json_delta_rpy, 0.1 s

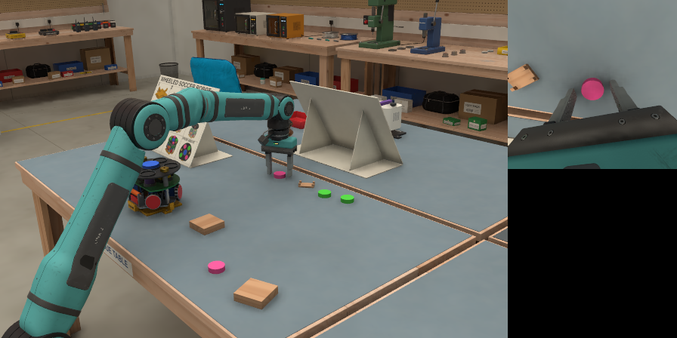R 943 221 19, 0 0 -100, -50 87 0, 62. Base. Camera -100 -1189 670, 52 78 -34, 82 -56 -4

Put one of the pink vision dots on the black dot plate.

{"arm": {"position": {"x": -0.1, "y": 0.2, "z": -0.5}, "grip": 0.20}}
